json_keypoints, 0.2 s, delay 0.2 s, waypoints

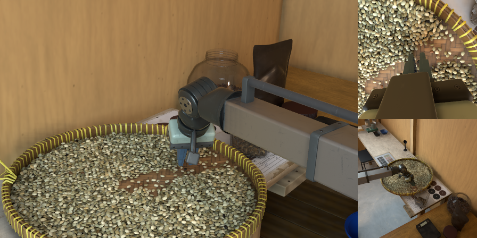R 931 -223 34, 37 -30 -88, -63 -78 0, 13. Camera 283 590 591, 58 -71 -40, -76 -65 3
{"arm": {"points": [886.2, -187.0, 139.1, 941.0, -210.7, 33.8, 920.5, -236.0, 33.9]}}

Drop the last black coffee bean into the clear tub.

{"arm": {"points": [886.2, -187.0, 127.6, 941.1, -210.7, 22.2, 920.7, -236.1, 22.3]}}
